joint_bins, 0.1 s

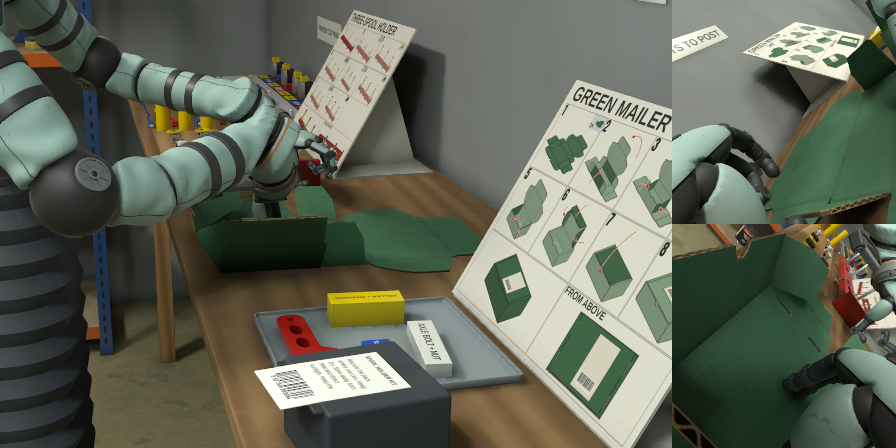R joints 30 25 -38 91 81 -76 -26, 425 -49 12, 12 2 -99, 9 100 3, 81, tips 12 -12 103, 17 85 106, 2 85 104. L joints 28 42 -41 87 92 -25 -34, 519 137 49, 32 -36 -88, -58 66 -48, 23, tips 14 -17 88, 13 -68 91, 5 -37 62. Torso joints 349. Base. Camera 284 -1376 446, 16 94 -29, 99 -17 0

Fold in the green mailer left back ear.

128 128 128 128 128 128 128 254 128 128 128 128 128 128 128 128 128 129 127 130 120 146 116 112 91 127 130 129 128 128 128 128 128 128 128 128 128 128
